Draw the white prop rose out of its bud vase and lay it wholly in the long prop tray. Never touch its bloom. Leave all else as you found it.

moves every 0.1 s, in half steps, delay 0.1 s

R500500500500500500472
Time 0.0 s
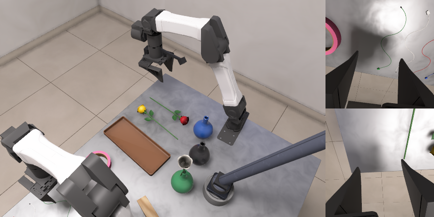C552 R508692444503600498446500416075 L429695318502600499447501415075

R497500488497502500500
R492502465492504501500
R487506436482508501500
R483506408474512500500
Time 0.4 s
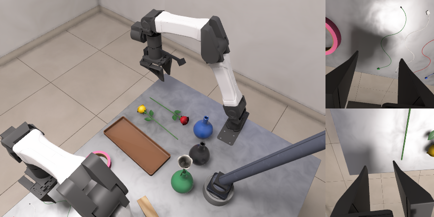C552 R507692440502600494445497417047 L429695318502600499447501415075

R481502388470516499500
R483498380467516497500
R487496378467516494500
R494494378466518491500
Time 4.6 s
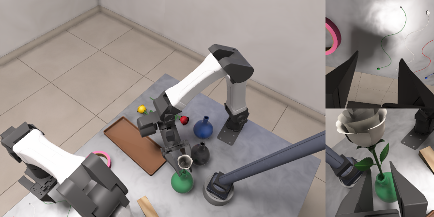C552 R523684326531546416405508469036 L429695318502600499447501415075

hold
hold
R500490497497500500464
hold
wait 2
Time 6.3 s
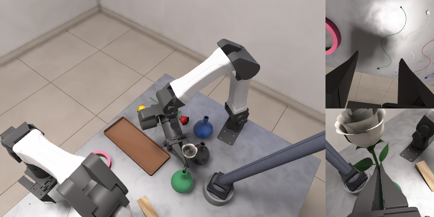C552 R524671327528537411405498469003 L429695318502600499447501415075

R499422502
R500422500
R500424500
R500436503
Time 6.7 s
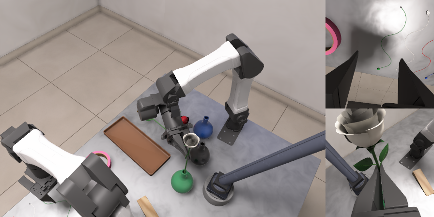C552 R524658327528536411405497469003 L429695318502600499447501415075

R502454501
R502474501
hold
hold
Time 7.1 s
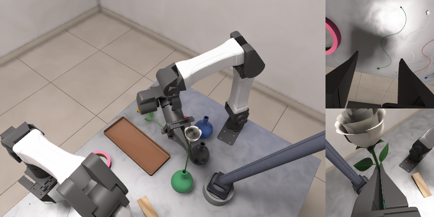C552 R524652327528536411405498469003 L429695318502600499447501415075

hold
R493496502501500508500
R485502506508498516500
R475514513517498524500
R465526518523498529500
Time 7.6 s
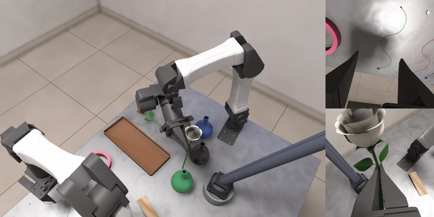C552 R522652328527541413406492468003 L429695318502600499447501415075

R458536521528498529500
R456538524529496531500
R452538529531496532500
R451540533531496532500
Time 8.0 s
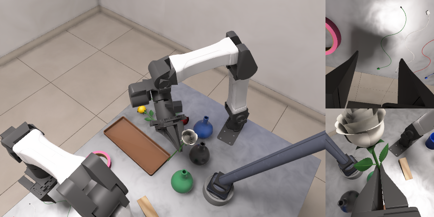C552 R516658332519560422409481463003 L429695318502600499447501415075

R450542537531496532500
R451546540532496530500
R449546542533496529500
R450546545535494527500
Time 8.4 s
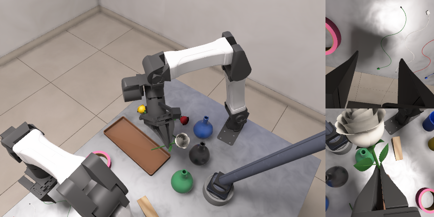C552 R507667339508577437415472455003 L429695318502600499447501415075

R449548546536494526500
R446550546536494526500
R446552549536494526500
R445552554537494524500
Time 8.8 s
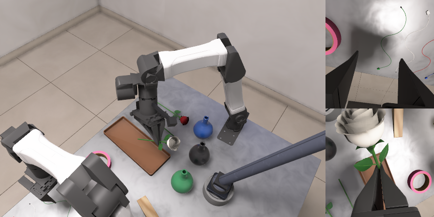C552 R499676348497590457422470444003 L429695318502600499447501415075

R447554558538494522500
R448554556538494522500
R451556553537494521500
R456562552538496520500
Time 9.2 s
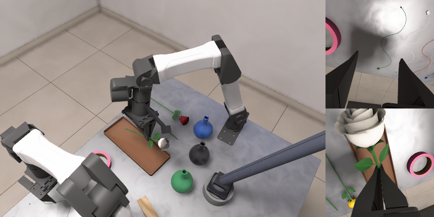C552 R489686358484597480429474434003 L429695318502600499447501415075

R463570550539496518500
R469574549539498518500
R480562535532496515500
R488546521523496510500
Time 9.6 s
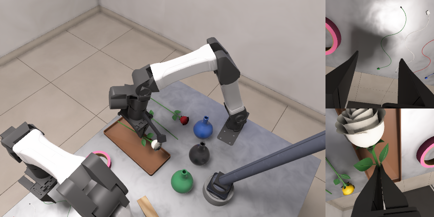C552 R483698367472596503433483428003 L429695318502600499447501415075

R495526509
hold
hold
hold
